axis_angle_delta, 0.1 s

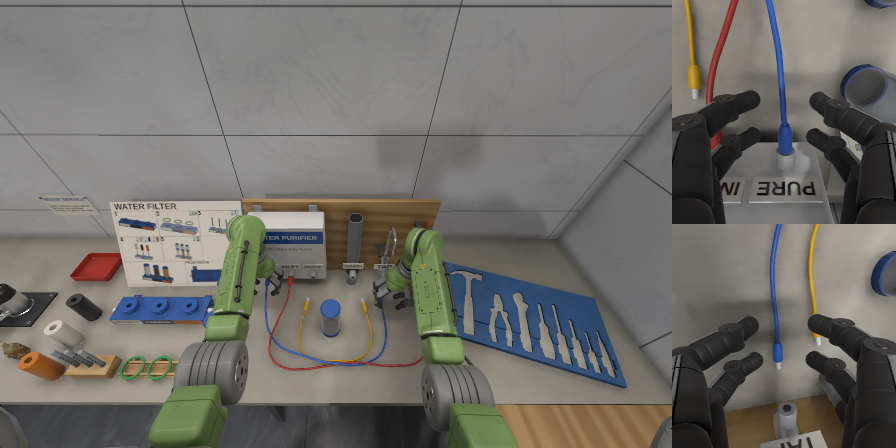R 536 -156 88, -3 21 -98, -2 98 21, 40, tips 18 -28 146, 18 28 147, -18 28 147, -18 -28 147. L 573 222 101, 1 0 -100, 3 100 0, 41, tips 19 29 146, 18 -28 147, -18 -29 146, -18 29 147. Base. Camera 117 1 831, 71 0 -71, 1 -100 0

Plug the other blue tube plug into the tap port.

right position: -1.2 0.3 -0.2; rotation: -0.99 -0.09 0.10 3.7; gripper: 3.9; thumb: 0.0 0.0 0.0; index: 0.0 0.0 0.0; middle: 0.0 0.0 0.0; ring: 0.0 0.0 0.0
left position: -0.3 -0.8 2.9; rotation: -0.05 0.06 -1.00 1.0; gripper: 3.8; thumb: 0.0 -0.1 0.0; index: 0.0 0.1 0.0; middle: 0.0 0.2 0.0; ring: 0.0 -0.2 0.0
base: 0.0 0.0 0.0
